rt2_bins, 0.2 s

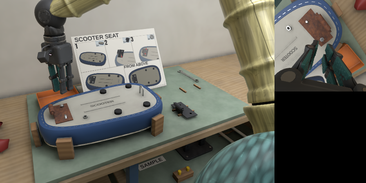R 733 -126 189, 0 1 -100, 99 17 0, 21. Camera 113 211 521, 57 -67 -47, -76 -65 0

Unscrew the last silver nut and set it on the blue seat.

0 129 128 128 126 128 116 207
